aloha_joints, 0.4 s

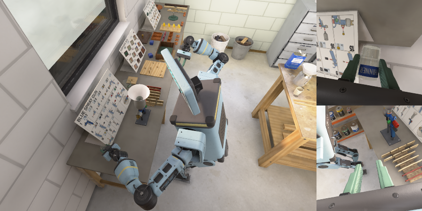R joints 115 111 -66 117 -33 95 -64, 262 -409 1165, 9 73 -68, 99 -11 1, 30. L joints 100 71 -96 111 30 -28 -121, 592 335 933, 81 -24 -54, 29 96 1, 40. Torso joints 437. Base. Camera 83 687 2079, 19 -58 -79, -95 -32 1
[1.739, 1.240, -1.683, 1.934, 0.516, -0.491, -2.111, 0.36, 2.002, 1.935, -1.156, 2.039, -0.574, 1.654, -1.117, 0.27, 0.437, 0.000, 0.000, 0.000]

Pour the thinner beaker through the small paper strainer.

[1.739, 1.241, -1.683, 1.934, 0.516, -0.490, -2.110, 0.31, 2.002, 1.936, -1.155, 2.040, -0.574, 1.653, -1.117, 0.27, 0.437, -0.025, -0.062, 0.048]
